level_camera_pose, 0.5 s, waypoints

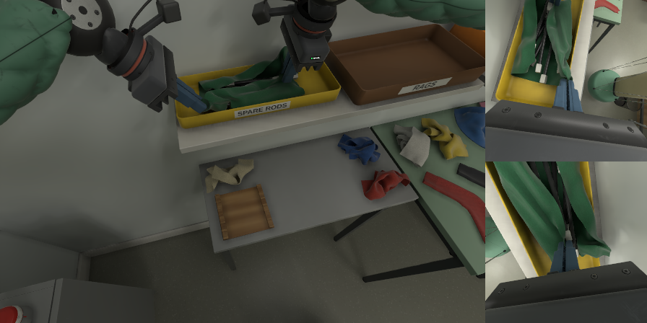R 89 328 424, -15 97 20, -20 -22 95, 2. L -92 307 319, 55 83 13, 23 0 -97, 2. Base. Camera 748, -2 85 52, 100 3 0
R522582356485597520480478595002 L477577330555583513523500403002 B500500500

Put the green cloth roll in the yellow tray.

R524577356483597515479482596005 L477575331552584513523500403000
